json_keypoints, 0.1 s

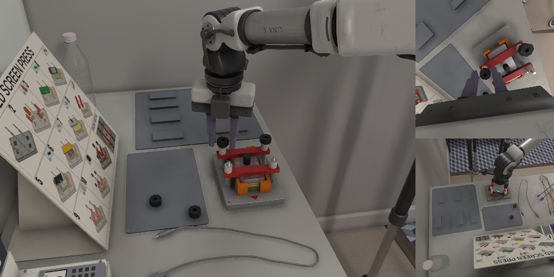R 650 85 833, 0 0 -100, -99 10 0, 30. Base. Camera 619 706 1268, 8 -82 -57, -100 -10 0
{"arm": {"points": [650.2, 85.0, 953.3, 674.9, 82.7, 833.3, 625.2, 87.8, 833.4]}, "base": [0.0, 0.0, 0.000]}

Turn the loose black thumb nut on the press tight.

{"arm": {"points": [650.4, 85.0, 953.5, 673.3, 94.1, 833.4, 626.8, 76.1, 833.5]}, "base": [-0.1, 0.1, 0.000]}
